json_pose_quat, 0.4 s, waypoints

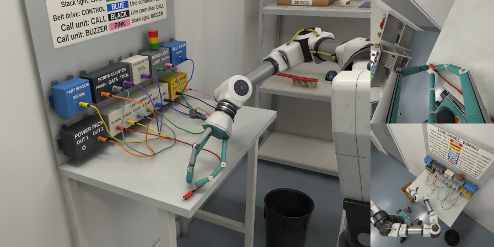R 434 69 38, 2 76 -65, -3 -65 -76, 18, tips 0 -16 200, 13 8 200, -14 8 200. Base. Camera -56 759 584, 54 -73 -41, -81 -58 -4
{"arm": {"position": [0.434, 0.069, 0.038], "rotation": [0.420, -0.907, 0.016, -0.005], "gripper": 0.018, "thumb": [0.000, -0.016, 0.200], "index": [0.013, 0.008, 0.200], "middle": [-0.014, 0.008, 0.200]}, "base": [0.000, 0.000, 0.000]}

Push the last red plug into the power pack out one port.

{"arm": {"position": [0.434, 0.067, 0.029], "rotation": [0.421, -0.907, 0.014, -0.007]}}
